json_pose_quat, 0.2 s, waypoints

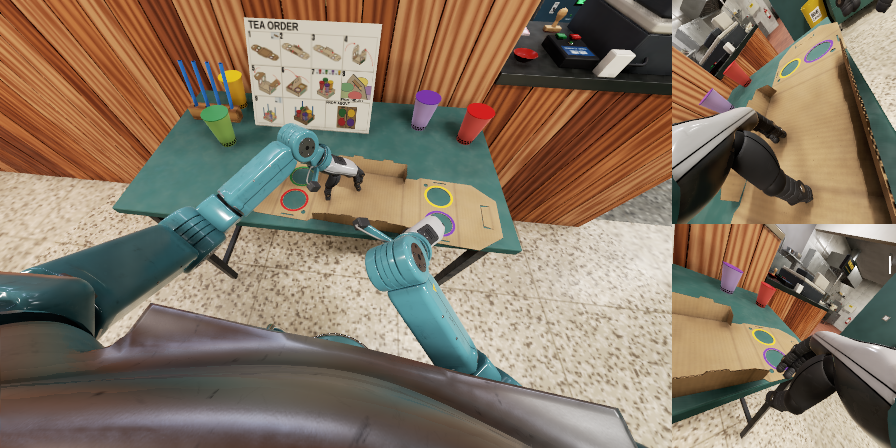R 413 -114 71, 31 0 -95, 65 -73 21, 31, tips 15 24 124, 21 70 125, 4 70 125. L 559 74 17, 0 0 -100, -57 82 0, 82, tips 16 1 125, 21 -96 127, 4 -96 125. Base. Camera 147 13 532, 50 10 -86, 20 -98 0
{"right": {"position": [0.413, -0.114, 0.071], "rotation": [0.057, 0.919, 0.361, 0.148], "gripper": 0.031, "thumb": [0.015, 0.024, 0.124], "index": [0.021, 0.070, 0.125], "middle": [0.004, 0.070, 0.125]}, "left": {"position": [0.559, 0.074, 0.017], "rotation": [0.002, 0.300, -0.954, -0.001], "gripper": 0.082, "thumb": [0.016, 0.001, 0.125], "index": [0.021, -0.096, 0.127], "middle": [0.004, -0.096, 0.125]}, "base": [0.000, 0.000, 0.000]}

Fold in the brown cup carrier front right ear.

{"right": {"position": [0.413, -0.114, 0.042], "rotation": [0.057, 0.919, 0.362, 0.146], "thumb": [0.015, 0.024, 0.125], "index": [0.021, 0.071, 0.126], "middle": [0.004, 0.069, 0.125]}, "left": {"position": [0.560, 0.074, 0.008], "rotation": [0.001, 0.300, -0.954, -0.001], "gripper": 0.081, "thumb": [0.015, 0.002, 0.125], "index": [0.021, -0.100, 0.125], "middle": [0.004, -0.095, 0.125]}}
